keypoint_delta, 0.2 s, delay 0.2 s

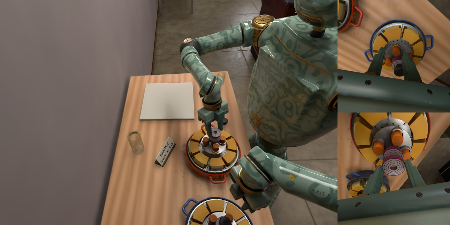R 140 675 494, 14 97 -21, 84 0 55, 45. L 172 640 213, 0 100 0, 32 0 -95, 36. Base. Camera 867, -5 75 67, 100 7 0

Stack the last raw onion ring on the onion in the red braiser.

R500505500504500503497500498 B500500500
